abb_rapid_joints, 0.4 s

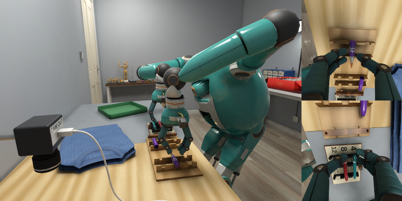R joints 108 24 -70 99 -103 96 -73, 431 82 82, 12 -1 -99, 97 -19 12, 19, tips 0 -18 146, 12 18 147, -12 18 147. L joints 133 89 -124 107 -76 63 24, 482 364 71, 0 0 -100, 98 -20 0, 21, tips 0 20 146, 12 -19 147, -12 -19 147. Torso joints 387. Base. Camera 732 878 365, -31 -93 -21, -95 32 -4
T_ROB_R: MoveAbsJ [108.2,24.3,-69.5,98.7,-103.0,96.2,-72.9], vmax, fine, tool0;
T_ROB_R: g_MoveTo 19.4;
T_ROB_R: Set_thumb [0.0,-18.5,145.8];
T_ROB_R: Set_index [11.5,18.0,146.8];
T_ROB_R: Set_middle [-11.5,18.0,147.2];
T_ROB_L: MoveAbsJ [133.3,89.1,-123.6,106.5,-75.9,63.0,23.6], vmax, fine, tool0;
T_ROB_L: g_MoveTo 21.5;
T_ROB_L: Set_thumb [0.0,19.9,145.6];
T_ROB_L: Set_index [11.5,-18.7,147.1];
T_ROB_L: Set_middle [-11.5,-18.6,146.6];
Set_torso [386.7];
Set_base [0.0,0.0,0.0];

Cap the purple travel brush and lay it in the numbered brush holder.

T_ROB_R: MoveAbsJ [115.3,8.6,-68.0,65.4,-99.0,94.1,-88.6], vmax, fine, tool0;
T_ROB_R: g_MoveTo 19.3;
T_ROB_R: Set_index [11.5,17.7,146.8];
T_ROB_R: Set_middle [-11.5,17.3,147.1];
T_ROB_L: g_MoveTo 22.0;
T_ROB_L: Set_thumb [0.0,20.8,145.9];
T_ROB_L: Set_index [11.5,-18.1,147.1];
T_ROB_L: Set_middle [-11.5,-18.2,146.6];
Set_base [-0.1,0.0,0.0];
